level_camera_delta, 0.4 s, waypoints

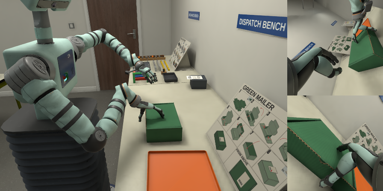R 11 514 854, 15 99 0, 99 -15 0, 81, tips 13 -16 100, 18 97 100, 4 101 99. L 30 404 1093, 47 84 -27, -44 49 75, 17, tips 13 -27 103, 18 -55 104, 3 -58 105. Base. Camera 585, -2 41 91, 100 5 0

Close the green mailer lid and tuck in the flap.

R500504499500500502500t500499500i500496502m499489505 L501501499500500500513t500510502i500494502m500497501 B500500500
